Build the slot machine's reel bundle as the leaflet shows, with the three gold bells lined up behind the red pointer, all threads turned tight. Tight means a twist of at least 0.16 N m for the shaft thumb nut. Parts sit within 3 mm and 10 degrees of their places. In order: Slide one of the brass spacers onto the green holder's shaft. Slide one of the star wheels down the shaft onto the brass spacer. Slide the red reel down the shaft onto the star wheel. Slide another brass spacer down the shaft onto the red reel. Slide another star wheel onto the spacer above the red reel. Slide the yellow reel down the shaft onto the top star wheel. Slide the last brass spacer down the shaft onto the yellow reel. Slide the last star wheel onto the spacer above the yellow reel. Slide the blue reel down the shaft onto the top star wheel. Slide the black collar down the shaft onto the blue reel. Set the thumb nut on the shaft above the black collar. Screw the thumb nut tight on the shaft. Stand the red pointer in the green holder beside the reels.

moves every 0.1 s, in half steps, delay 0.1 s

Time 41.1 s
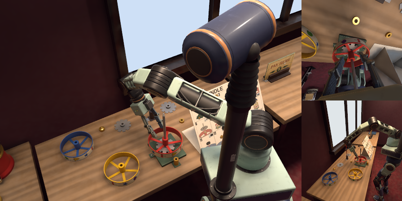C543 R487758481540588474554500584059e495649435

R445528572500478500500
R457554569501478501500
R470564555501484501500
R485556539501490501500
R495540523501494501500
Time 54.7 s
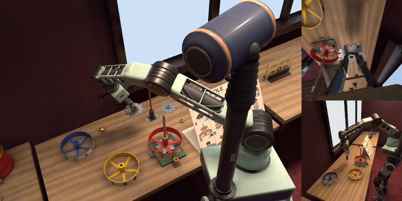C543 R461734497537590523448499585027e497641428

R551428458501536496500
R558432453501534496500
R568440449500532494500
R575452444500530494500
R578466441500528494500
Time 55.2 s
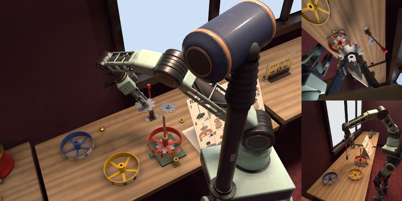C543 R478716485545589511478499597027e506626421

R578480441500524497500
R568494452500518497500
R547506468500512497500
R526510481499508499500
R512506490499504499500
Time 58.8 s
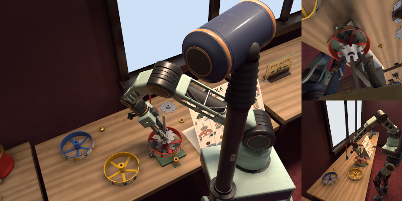C543 R496756471548588502497500600048e499633418

R459478488500490506500
R441488477499482510500
R427496472498476514500
R423500468498472517500
R430504469496470518500
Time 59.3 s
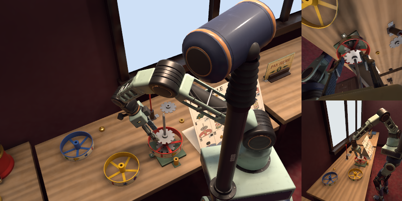C543 R483751467541591507484500599061e501630414

R438506472493470519500
R445510470493470519500
R448514470493472519500
R451514467492472517500
R451518467489470517500
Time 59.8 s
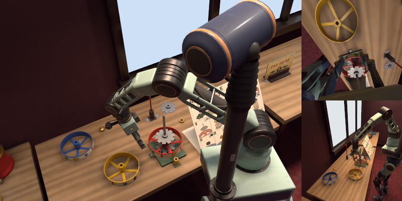C543 R466754458522597511457499590061e503627412

R451522464489470517500
R447524460488472516500
R439528453488472513500
R442530459489476512500
R454530467492482512500
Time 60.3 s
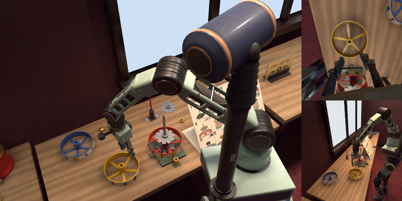C543 R451760448506600505434500575061e503629415

R474522481494488506500
R487512490497494503500
R493506496
hold
hold
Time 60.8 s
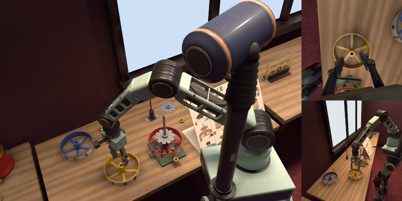C543 R444765443501600501426500568061e500633417

hold
R501510501
R501522501499500501500
R500536500
R500544500
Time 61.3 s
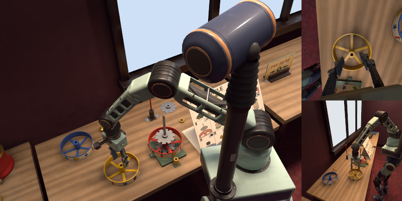C543 R444768443500600500426500568061e499634418

R500542500
R501532501500500500492
R501526501
R500522500
R499512499
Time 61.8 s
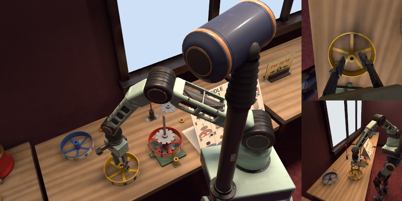C543 R444778443500600500427500568053e496640420

hold
hold
R500500500500500500460
R500500500500500500460
R501500501500500500460
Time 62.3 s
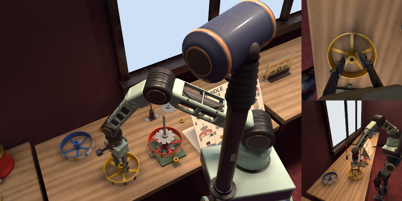C543 R444779443500600500427500568049e495641420

R501500501500500500460
R500500500500500500469
hold
R500496500
R500482500500498500500
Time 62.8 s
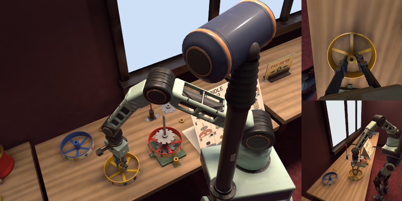C543 R444779443500600500427500568030e495641420

R503464500500494500500
R510448504500484500500
R517440505500474500500
R521438507500468500500
R521436507500464500500
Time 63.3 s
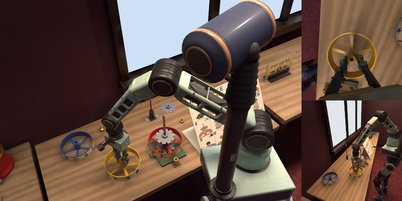C543 R446767443500600500417500556029e500633420

R520440508500464500500
R520444508499464499500
R517448508499464499500
R514450508500464500500
R516454507500464500500
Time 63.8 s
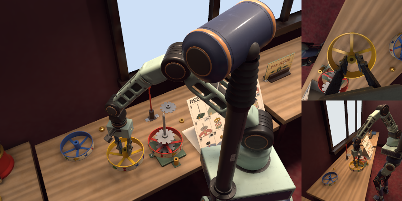C543 R452751446500600500403500524029e510621423

R516456507500464500500
R513460507501464499500
R513460507501464499500
R513460507500464500500
R513464507499464499500
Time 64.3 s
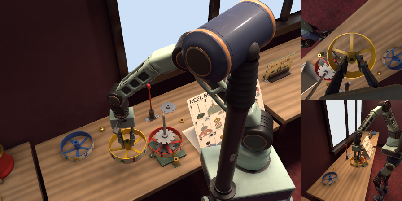C543 R456740447500600500401500489029e519614425

R513464507499464499500
R510464507500464500500
R513464507500464500500
R513466507500464500500
R514468508500464500500
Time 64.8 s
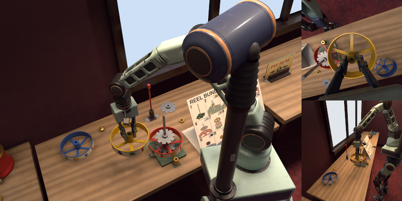C543 R459730449500600500411500455029e526609426

R512466508500464500500
R513466510500466500500
R513468510500464500500
R516468509501464499500
R516468509501464499500
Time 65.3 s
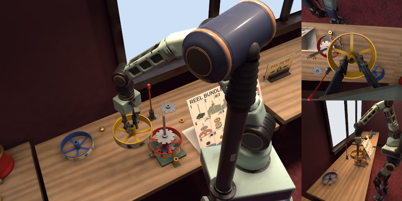C543 R463721452500600500432500427029e533606427

R517468511499464499500
R520468514499464499500
R522470515500464500500
R523472514500464500500
R526472516500466500500
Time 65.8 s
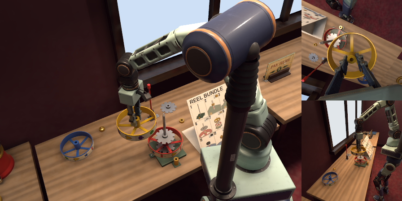C543 R468713455500600500461500408029e540602427

R529474519500464500500
R532478522500464500500
R536482523500464500500
R543486524500464500500
R547490526501464499500
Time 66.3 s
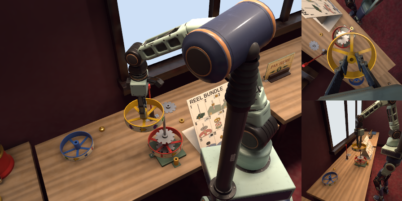C543 R477707461500600500495500400029e548599426

R552496527501464499500
R553502528501464499500
R557510530500464497500
R556514528499466499500
R544516520500474500500
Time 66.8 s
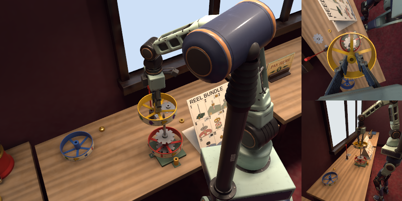C543 R492707469500600500529500404029e556597424

R527514512501484499500
R514510505501490499500
R506506503
R501500501500498500500
R500498500
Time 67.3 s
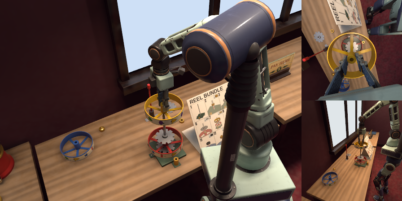C543 R498711471501600500540500408029e558597424

hold
hold
R497508497
R496518496501500501500
R496524499
R499524499
